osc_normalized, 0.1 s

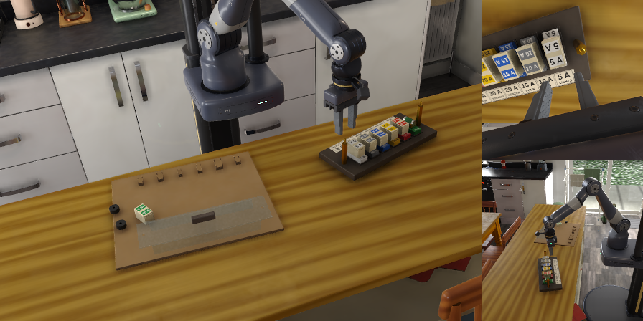R 521 201 104, 1 1 -100, 30 -96 -1, 36. Base. Camera 1523 -341 823, -79 20 -58, 30 95 -9

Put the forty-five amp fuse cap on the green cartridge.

[0.010, -0.151, 0.001, -0.008, -0.003, 0.022, 0.34, 0.000, 0.000, 0.000]
